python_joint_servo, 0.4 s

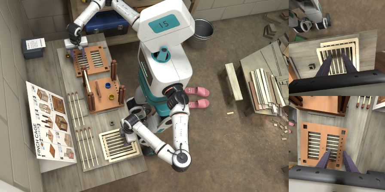R joints 112 58 -115 101 -80 82 130, 460 -320 952, 0 0 -100, 100 -1 0, 50. L joints 103 73 -109 137 -97 81 64, 327 276 907, 8 1 -100, 1 100 1, 46. Torso joints 363. Base. Camera 542 706 2328, -26 -41 -87, -94 32 12
right.servo_j([1.958, 1.018, -2.002, 1.765, -1.388, 1.437, 2.275])
right.gripper.move(0.050)
left.servo_j([1.797, 1.269, -1.908, 2.394, -1.690, 1.414, 1.118])
left.gripper.move(0.046)
torso.move(0.363)
base.move(0.000, 0.000, 0.000)

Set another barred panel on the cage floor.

left.servo_j([1.775, 1.268, -1.918, 2.393, -1.718, 1.397, 1.123])
